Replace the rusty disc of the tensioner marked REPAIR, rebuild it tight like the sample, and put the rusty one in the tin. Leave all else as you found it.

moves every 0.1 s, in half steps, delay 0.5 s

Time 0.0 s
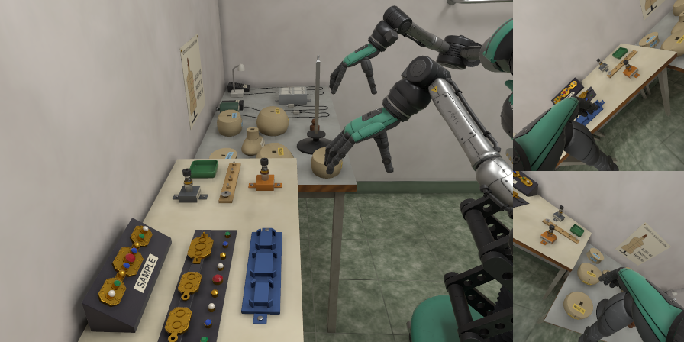C528 R566591546499600500402499521096t515488623i521606624m504606625r487607622l472604602e656576584 L547599438500600501598501478096t515512623i521394624m504394625r488393622l472396602e595586358

hold
B502502504
B508507515
B516515531
B525523546
B531530558
B535535567
B537538573
B538538575
B536537572
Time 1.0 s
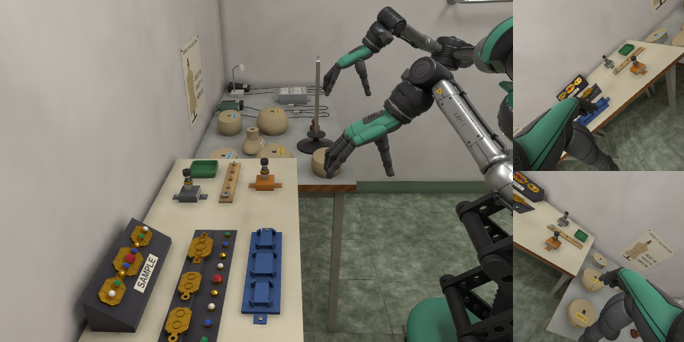C528 R554591535499600500401499513096t515488623i521606624m504606625r487607622l472604602e640576579 L544598426499600500599501485096t515512623i521394624m504394625r488393622l472396602e596586349

B533534566
B529529556
B523521544
B515514529
B506506513
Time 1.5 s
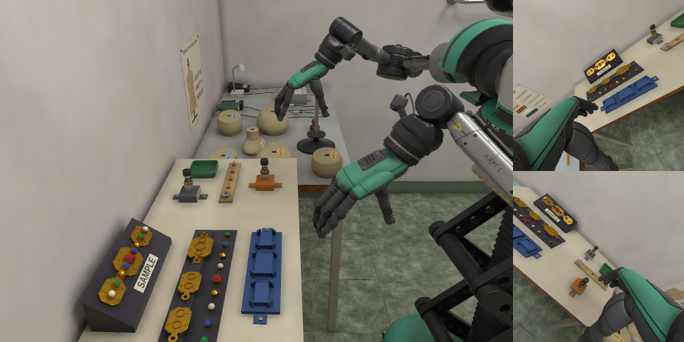C528 R517591488500600500401500489096t515488623i521606624m504606625r487607622l472604602e590576553 L533599380500600500600500510096t515512623i521394624m504394625r488393622l472396602e604586319

hold
hold
hold
hold
hold
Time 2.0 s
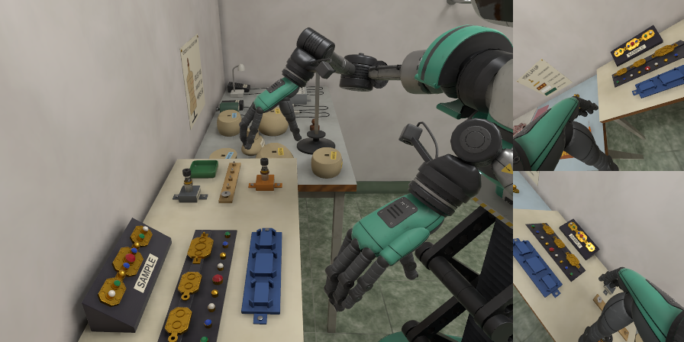C528 R502591458500600500403500475096t515488623i521606624m504606625r487607622l472604602e566576534 L533599354500600501597500523096t515512623i521394624m504394625r488393622l472396602e612586303

hold
hold
hold
hold
hold
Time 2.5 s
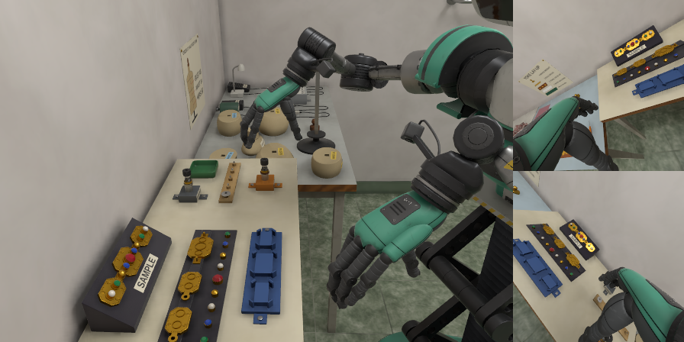C528 R503591460499600500403499475096t515488623i521606624m504606625r487607622l472604602e566576534 L533599355500600500597500523096t515512623i521394624m504394625r488393622l472396602e612586304

Rm500499500
Ri498500500m500485500r500492501l500499501
Ri496500500m500453485r500462496l502480507
Ri495500500m501445465r502437471l505448498
Rm502458453r502446450l507438471
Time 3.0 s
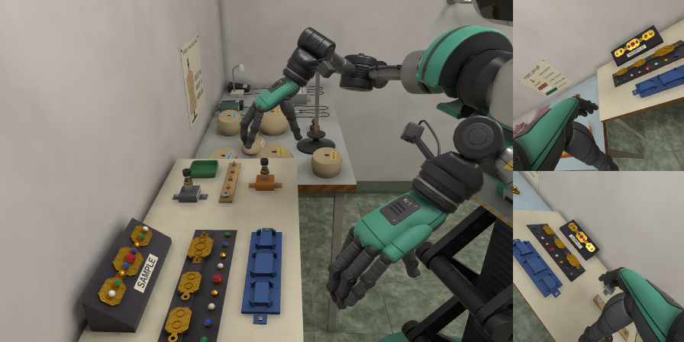C528 R503591460499600500403499475096t515488623i521606624m504606625r487607622l472604602e566576534 L533599355499600500597500523096t515512623i521394624m504394625r488393622l472396602e612586304

Ri498500500m502482464r502473451l505459452
Rr501495473l502486464
Rl500501485
Rr500501497l501500497
R500500502500502500500t500505501i500495501r500501498l501500496
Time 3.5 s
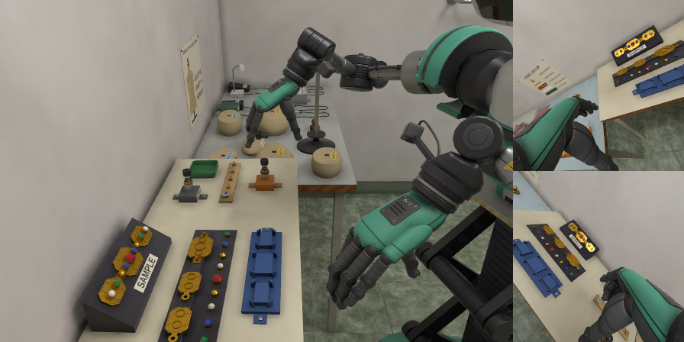C528 R503591460499600500403499475074t515488623i516605624m505549592r489544595l477552600e566576534 L533599355499600500597500523096t515512623i521394624m504394625r488393622l472396602e612586304

R501500504500508500500t500511501i500489501
R499498506500518500500t500512501i500489501
R498498511500528500500t500513500i500488500
R497498517500540500500t500512500i500487500
R497500521500552500500t500513500i500487500
R496500525502562500500t500513500i500487500
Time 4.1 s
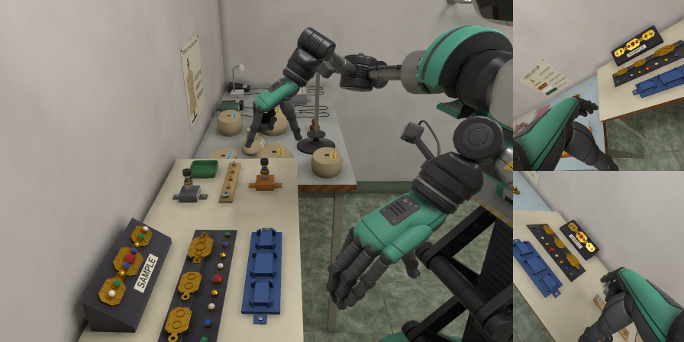C528 R503591460499600500403499476067t515491624i516602625m506543575r490540566l479539561e566576534 L533599355499600500597501523096t515512623i521394624m504394625r488393622l472396602e612586304

R496500527502568500500t500512500i500489500e470496476
R494498527502570500500i500495500e471478480
R494498525502564502500t500502500i500497500e473464484
R496498523502558500500t500502500e478442491
R498500523500556500500t500504499i500494499m500500499l500500499e488418502
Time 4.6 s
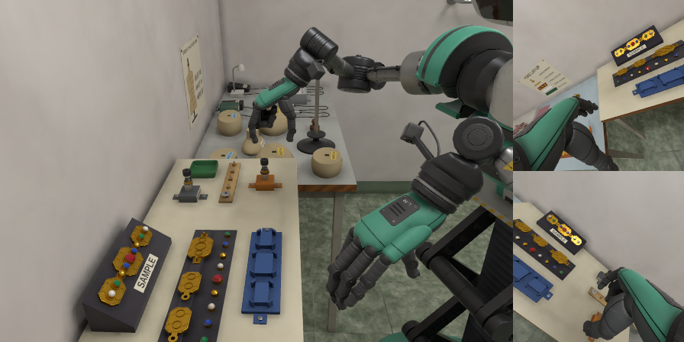C528 R502591464500600499400500509037t515511624i516581625m506543575r490540566l479539560e562578531 L533599355499600500597501523096t515512623i521394624m504394625r488393622l472396602e612586304

R496498523500556500500t499500500i499500500e492404499
R496500523500556500500t500505499i500496499e492408491
R496498523500556500500t500499501i500502501e491416483
R497500529500568500500m500500501e492412473 Le500500500
R495500535502584500500e490406461
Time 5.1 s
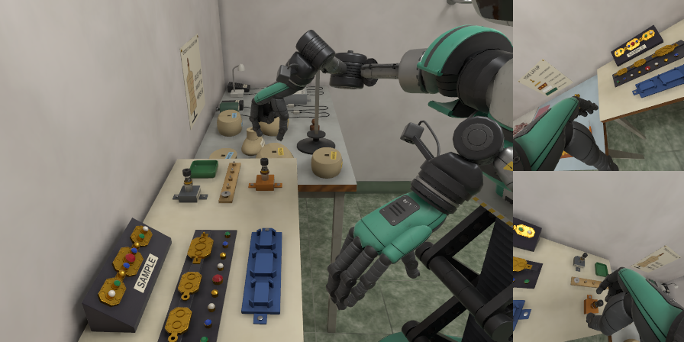C528 R501591470500600500420500560023t515520624i516573625m506543575r490540566l479539560e557566528 L533599355499600500597500523096t515512623i521394624m504394625r488393622l472396602e611587304

R492500540502596500500e486416452
R492504540502600500500e486436452
R494518539500600500500e483462456
R494530537500598500500e480486465
R494542535502596500500e480508475
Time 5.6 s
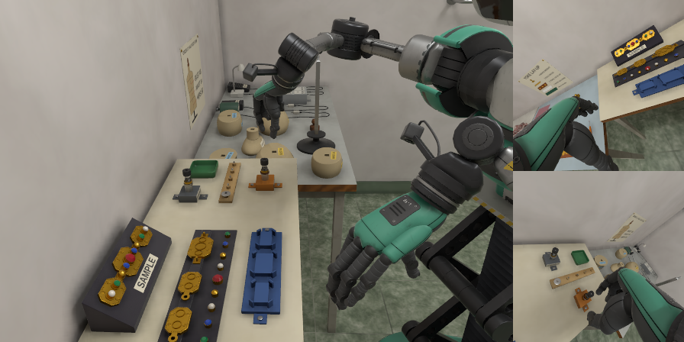C528 R500591476500600500462500593021t515521625i516573626m506543574r490540566l479539559e555544523 L533599355499600500597501523096t515512623i521394624m504394625r488393622l472396602e612586304

R495552533502592500500e477528483
R497560531500586500500e481536493
R496562527500580500500
R498562523500572502500
R499562518500564502500
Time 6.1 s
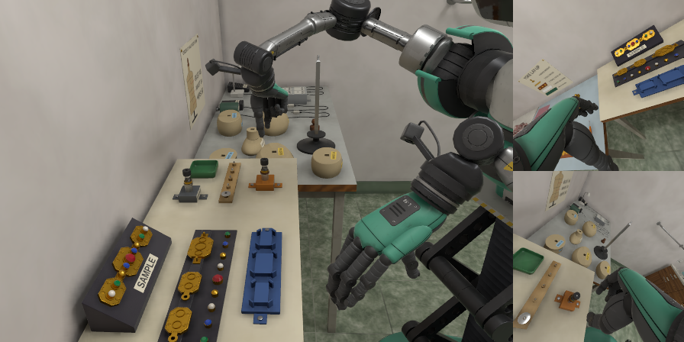C528 R498595486500600500545500589022t515521625i516573626m506543575r490540566l479539559e551536513 L533599355499600500597501523096t515512623i521394624m504394625r488393622l472396602e612586304

R498556514500554500500
R500548510500546500500
R499538504500532502500
R500526502500522502500
R500512500
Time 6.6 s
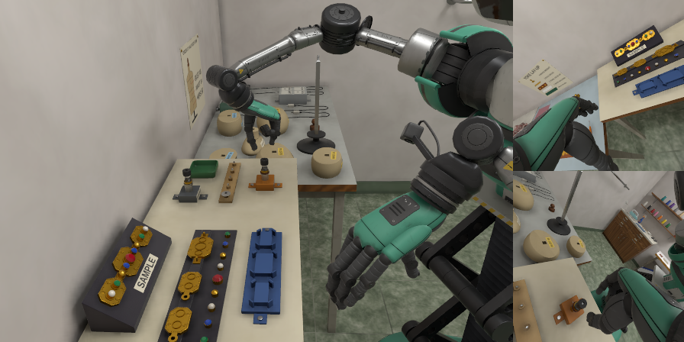C528 R497611492500600500592500538022t515521625i516573626m506543575r490540566l479539559e547545513 L533599355499600500597501523096t515512623i521394624m504394625r488393622l472396602e612586304

R502504500500504500500
R502500500
hold
hold
R502498498500498500500t500506500i499495500
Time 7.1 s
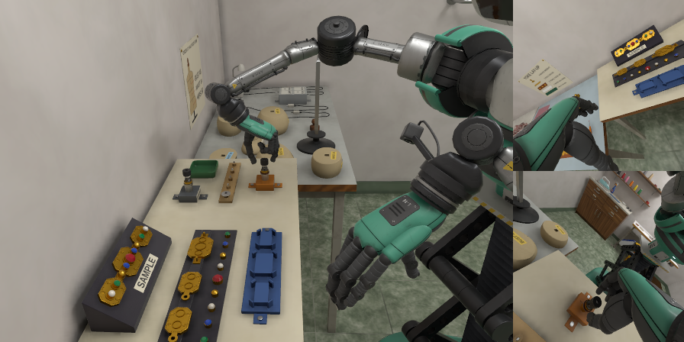C528 R497621494500600500600500507022t515521625i516573626m506543575r490540566l479539559e546550513 L533599355499600500597500523096t515512623i521394624m504394625r488393622l472396602e612586304

R503498495500496500500t500507500i499494500
R503498495500490500500t500507500i500494500
R502498498500482500500t500506500i500493500
R500500500500464500500t500505500i501493500
R500500500498444500500t500505500i501493500e499484494
R500498500498420500500i501495499
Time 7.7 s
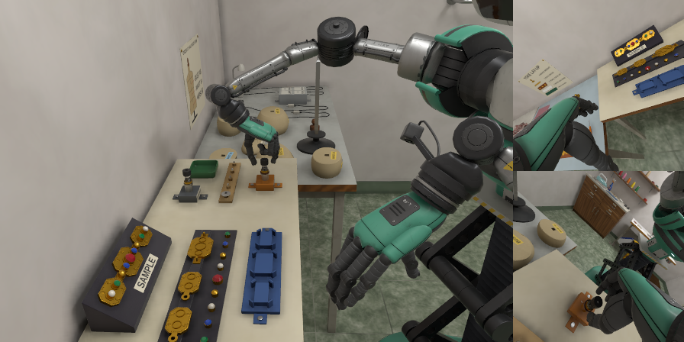C528 R497621494500600500600500507018t515524625i515571626m506543575r490540566l479539559e546550513 L533599355499600500597500523096t515512623i521394624m504394625r488393622l472396602e612586304

R500498500500400500500t500507497i501491497m500500499r500500499
R500498500500388500500t500514495i502485494m500500497r500500497l500501498
R500500500500384500500t501519493i504480492l501500497e525478528
R500498500500384498500m500500497r500500497l501501497e533490543
R500498500500386498500i503481493m500500497r500500497l501501497e541508556
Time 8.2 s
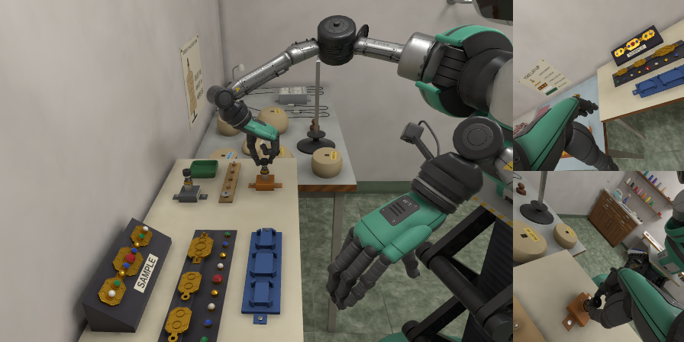C528 R497621493500600500593500537007t515531625i516563626m506543575r490540566l479539559e546547513 L533599355499600500597500523096t515512623i521394624m504394625r488393622l472396602e611587304

R500500500500386500500m500500497e552536573
R498500498498386500500t503518494m500500497r500500497l500500498e566550583
R500498498498384500500m500500497l500500498e584558582
R500498498498384500500m500500497r500501497l500500498
R500498498498384502500
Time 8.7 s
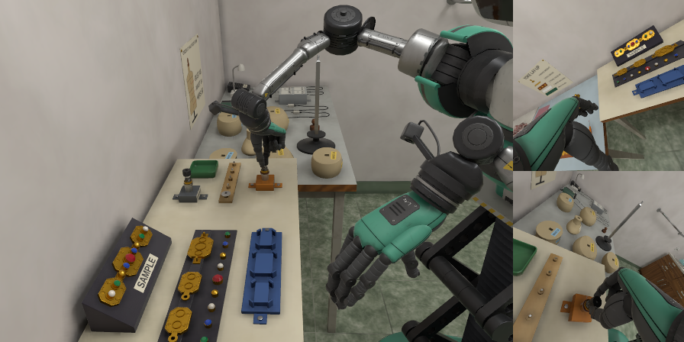C528 R497621494501600500521500598005t515533624i518561626m506543571r490540562l479539556e553545521 L533599355499600500597501523096t515512623i521394624m504394625r488393622l472396602e612586304

R500498498498386500500m500500497r500501498l500501498
R500500498498384500500e596544541
R500500498500392500500
R500498498498428502500t505518494m500501498r500501499l500501499
hold
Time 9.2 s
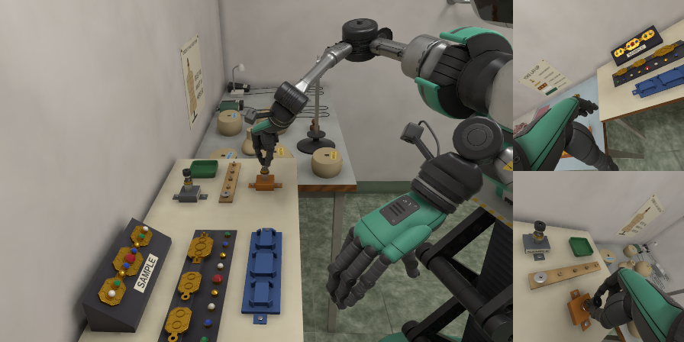C528 R497621494501600500430501571005t514533624i516561625m507544567r490541558l479540553e573558540 L533599355500600500597500523096t515512623i521394624m504394625r488393622l472396602e611587304

L500500498
R499498496500500500500
hold
R500500500
hold
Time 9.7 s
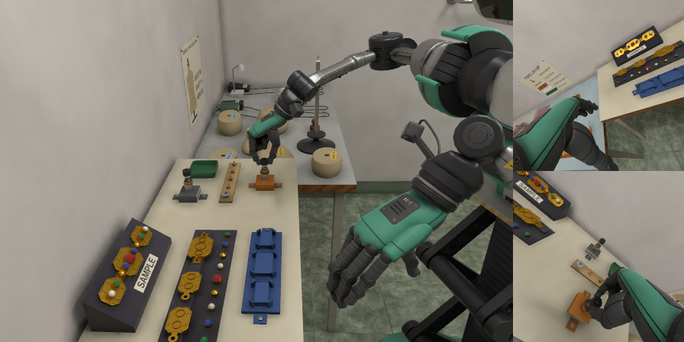C528 R497621494500600500400500498005t515532624i516561625m507544563r490542557l478542551e589565547 L533599355499600500597501523096t515512623i521394624m504394625r488393622l472396602e612586304

hold
hold
R500500500500500500500
hold
hold
hold
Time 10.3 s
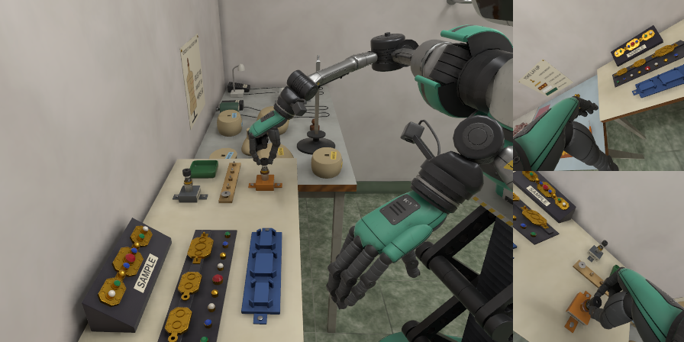C528 R497621494500600500400500497005t515532624i516561625m507545563r490542556l478542551e590565547 L533599355499600500597501523096t515512623i521394624m504394625r488393622l472396602e612586304

R499500496500502500500t502513496i501487496
R499498496500506500500t501504499i501496499
R499498496500512500500t500499500i500501500
R500500498502526500500t501499500i501501500
R502500498502558498500t501499500i500502500
R502500500502592500500t501498500i500502500
R500498500500610500500t501494500i500506500m500499502r500499502l500499501
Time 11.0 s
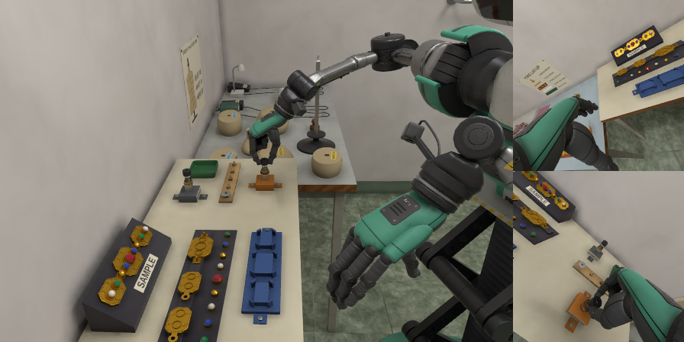C528 R497621494500600500400500499006t515532624i515561625m507545563r490542556l478542551e589565547 L533599355499600500597501523096t515512623i521394624m504394625r488393622l472396602e612586304

R500498500502614502500t500495500i499506500m500499506r500500504l500498504
R500498500502614500500m500498507r500499503l501497504
R500498500504614499500i499501500m500499507r500499506l501499505
R502500500502616500500m500500506e418474432
R502500500502616500500m500501504r500499504l500500503
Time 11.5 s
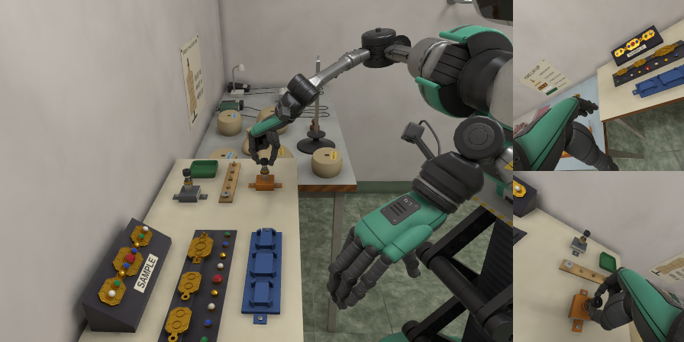C528 R497621493500600499414501552012t515528625i516566626m507544563r490542557l478542551e578560543 L533599355499600500597501523096t515512623i521394624m504394625r488393622l472396602e612586304

R500498500502614500500
R500498500502614498500r500500502l500500502
R500498500502614498500e460502450
R500500500502612500500
R500500500502612500500e479494467
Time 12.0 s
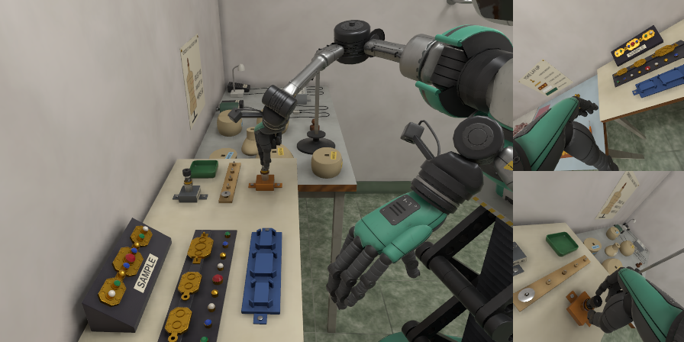C528 R497621493499600499496501600017t515525625i515570626m507543573r490540564l479539557e557553527 L533599355499600500597501523096t515512623i521394624m504394625r488393622l472396602e612586304

R502500500500612500500
R500496500500612502500
R500500500500612502500
R498500502500614500500
R500500502500614500500e526506538
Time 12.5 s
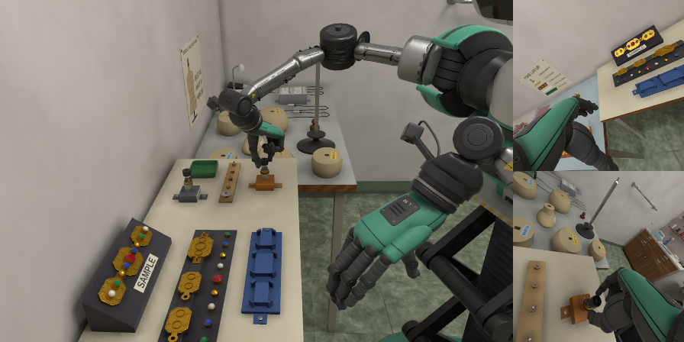C528 R497621493500600500581500559017t515525625i515570626m507543574r490540566l478539559e547554516 L533599355499600500597500523096t515512623i521394624m504394625r488393622l472396602e612586304

R500500502500612502500
R500500502500612502500
R500500502500612502500
R500498502500614502500
R502498502500614502500
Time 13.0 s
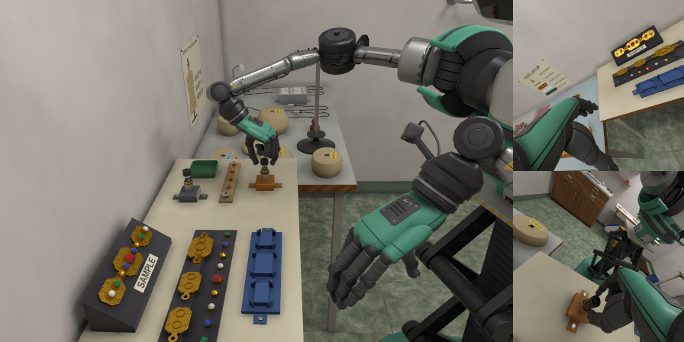C528 R497621493500600500594500465017t515525625i515569626m507543574r490540566l478539559e549557519 L533599355499600500597500523096t515512623i521394624m504394625r488393622l472396602e612586304

R502498502500614502500
R502500502500612502500
R502498500501606504500
R502498498499568504500
R502498498499528504500
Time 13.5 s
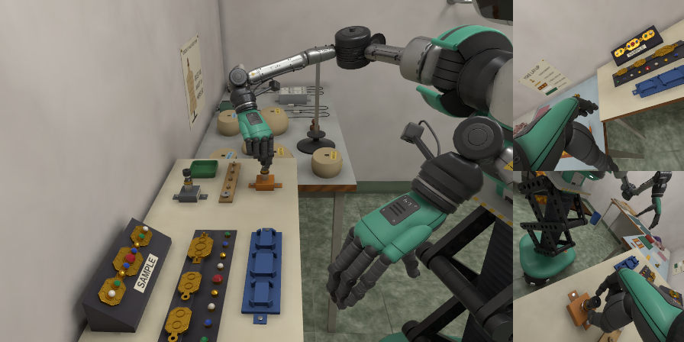C528 R497621494501600501523501403017t515525625i515569626m507543574r490540566l478539559e566558536 L533599355499600500597500523096t515512623i521394624m504394625r488393622l472396602e612586304

hold
hold
R500500500500500500500
hold
hold
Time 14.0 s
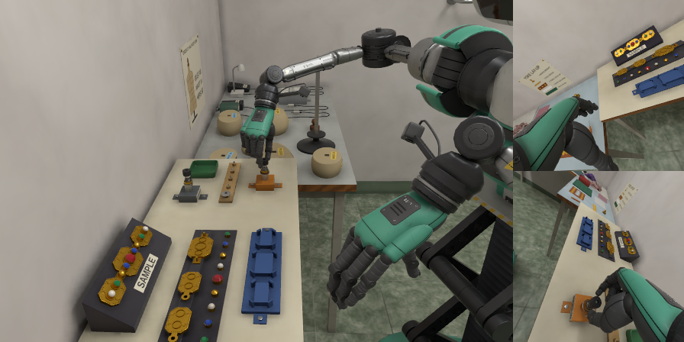C528 R497621494500600500456500410017t515525625i515569626m507543574r490540566l478539559e583562545 L534599355499600500597501523096t515512623i521394624m504394625r488393622l472396602e612586304

R500498500500498500500t500505500i500494500
R500498500500496500500
R500498500500490500500t499505500i500493500
R500498500500482500500t500505500i501493500
R500500500500464500500t499500500i501493500
R500500500500444500500t500503499i501495498
R500500500500418498500t501509497i502490496m500500498r500500498l501500499
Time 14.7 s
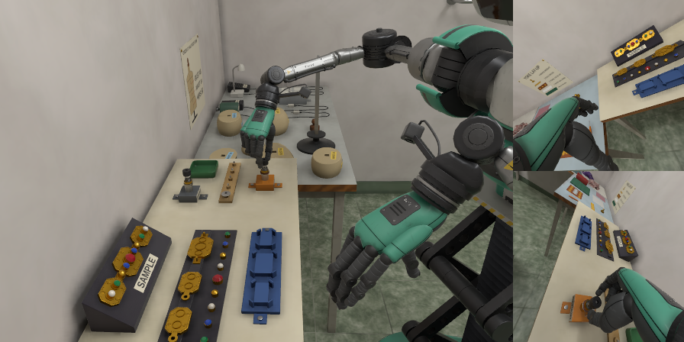C528 R497621494500600500456500410013t515527625i515567626m507543574r490540566l478539559e583562545 L533599355499600500597501523096t515512623i521394624m504394625r488393622l472396602e612586304

R502500500500396498500t501516495i502485494m500500497r500500497l501500497e411482449
R502500500500384500500t501515495i503483494m500500497
R500498500500382500500m500500497r500500497
R502498500500382498500i503483494m500500497r499500497l500500498
R502498500500382498500m500500497l500500498
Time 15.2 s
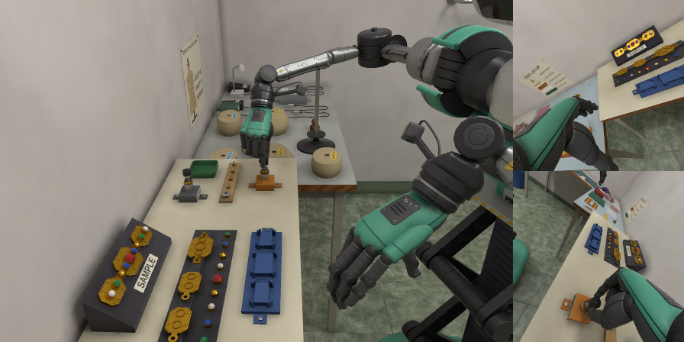C528 R497620494500600500485500401008t515529625i515562626m507543574r490540566l478539559e574560541 L533599355499600500597501523096t515512623i521394624m504394625r488393622l472396602e612586304

R502498502500382500500m500500497r500500497l500501498e445490436
R502498500500382500500
R502498502500382500500m500500497r500501497l500501498
R502498502500382498500
R500498502500382498500m500500497l500501498
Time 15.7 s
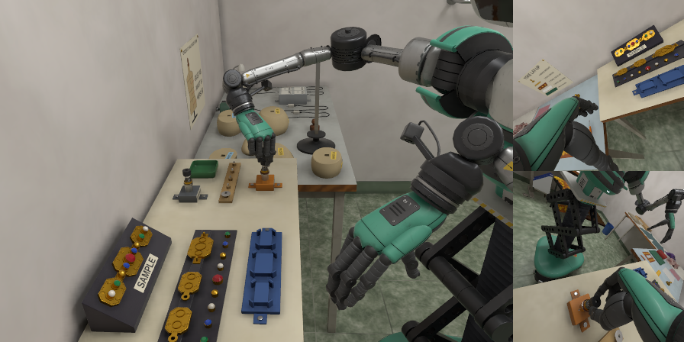C528 R497621493500600500574500433006t515531624i516562626m507544569r490540561l479540555e553558524 L533599355499600500597501523096t515512623i521394624m504394625r488393622l472396602e611587304

R500498502500382500500m500501498r500501498l500501498e505476503
R500498502500384500500
R500498502500384500500
R500500502500384500500t502515496r499502499
R500500502500382500500
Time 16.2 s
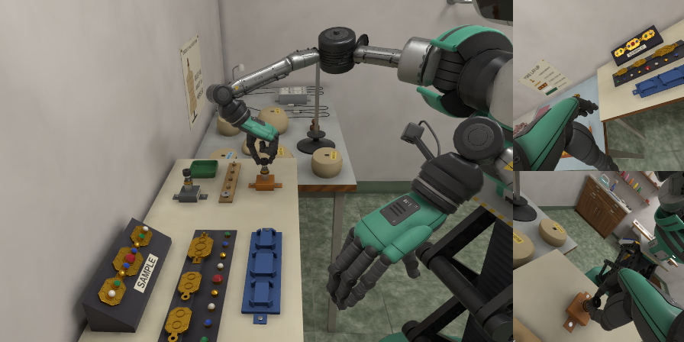C528 R497621493500600500596500529007t515531624i516561625m507544565r490541558l478541553e547555516 L533599355499600500597500523096t515512623i521394624m504394625r488393622l472396602e612586304

R500498502500382498500
R500498502498382498500e563504565
R498500500498382500500
R498500500498382500500
R500498500500384500500
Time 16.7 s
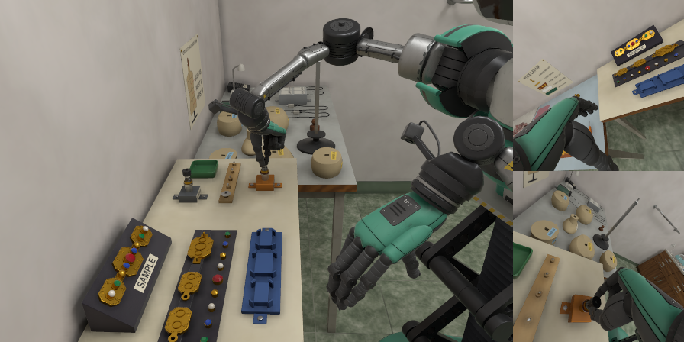C528 R498621494500600500526500597007t515531624i516561625m507545563r490543556l478542551e554551524 L533599355499600500597500523096t515512623i521394624m504394625r488393622l472396602e612586304

R500500500500384500500
R500500498498382500500
R500498500498388500500
R500498500498428502500
R500498500498470502500
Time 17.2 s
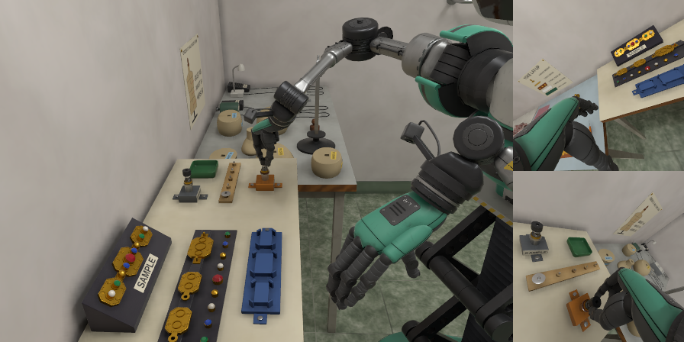C528 R497621494501600500431501572007t516531624i516561625m507545563r489543555l478542551e574557540 L533599355499600500597500523096t515512623i521394624m504394625r488393622l472396602e612586304

Rt500512496i502486495
Rt499507498i501491497m500500499
Rt499505498i501492498m499500500r500500501
Rt500503499i501496499m499500500
R500500500500502498500t500501500i500499500m500500501r500500499
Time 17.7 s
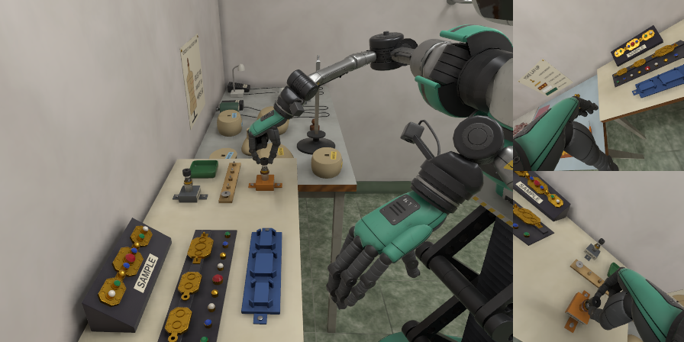C528 R497620494499600500400499498007t517531624i516561625m507545563r489543555l478542551e590565547 L533599355499600500597500523096t515512623i521394624m504394625r488393622l472396602e612586304

R500500500502508498500t501500500i500501500m501500500r500500499
R502500500502516500500t500499500i500501500
R502500500500540500500t500499500i500502500
R502500500500576500500t500498500i500502500
R502500500500602500500t500496500i500506499m499499504r500500503l501498502
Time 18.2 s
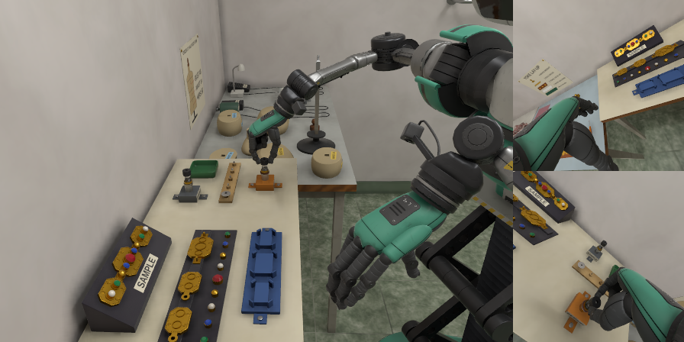C528 R497620494499600500400499498008t516530624i515562626m506545563r490543556l478542551e590565547 L533599355499600500597500523096t515512623i521394624m504394625r488393622l472396602e612586304

R500498498502612502500t499496500i500505500m499499506r500499503l501498505
R498498500502614500500i500503500m499500506r500498507l500499504
R500498500504614499500t499499500m500500503r500499503l500499503e401462437
R502500500502614500500m500500502r500497504l500499504
R502498498502614500500m500500502r500498503l501499504
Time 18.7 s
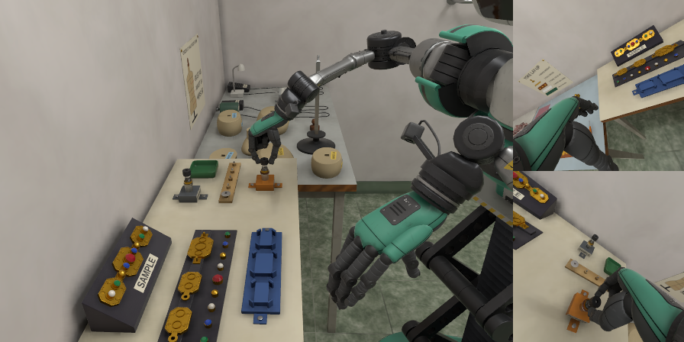C528 R497621494500600499406501534012t516528624i515565626m507545563r490543556l478542551e581561544 L533599355499600500597501523096t515512623i521394624m504394625r488393622l472396602e612586304

R502498498502614498500m500500502r500499503
R500498498502614498500m500500502e444500440
R500500498502614498500m500500502r500501501e455492444
R500500498502614500500m500500502r500501501l500500501
R500498498500614500500m500500502e474500464
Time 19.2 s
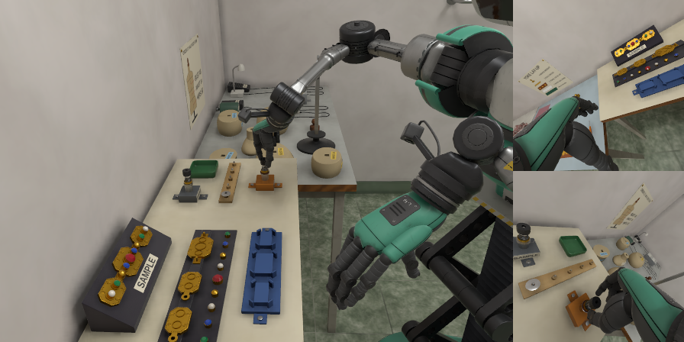C528 R497621494499600499476500597017t515525624i515569626m506544570r490540562l478539557e559554529 L533599355499600500597501523096t515512623i521394624m504394625r488393622l472396602e612586304

R500500500500612500500m500500502r500500501
R500498500500612502500
R500500500500612500500
R500498502500614500500
R500500502500612500500
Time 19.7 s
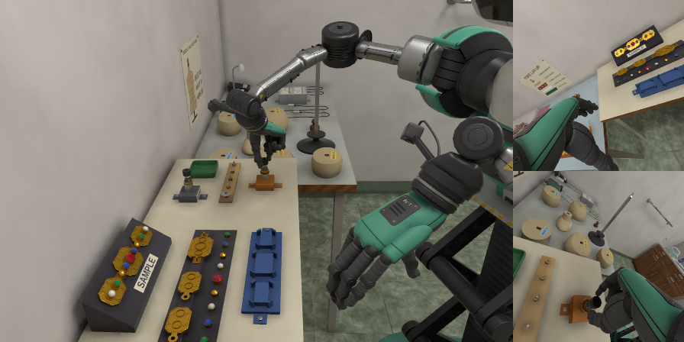C528 R497621493500600500568500573017t515524624i515569626m506543573r490540565l478539560e548554517 L533599355499600500597501523096t515512623i521394624m504394625r488393622l472396602e612586304

R500500502502612502500
R498500502500612502500
R500498502500614502500
R500498502500614502500
R500498502500614502500
